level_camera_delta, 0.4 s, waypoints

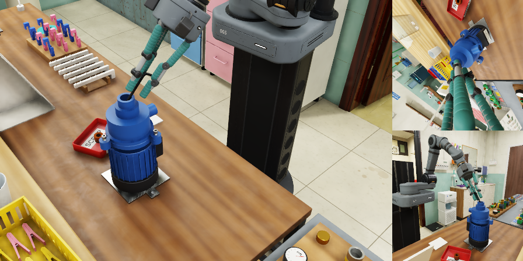R -115 474 708, -54 78 -32, 50 60 62, 23. Base. Camera 732, 1 64 77, 100 -1 0

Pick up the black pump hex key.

R500500500500500500477 B500500500
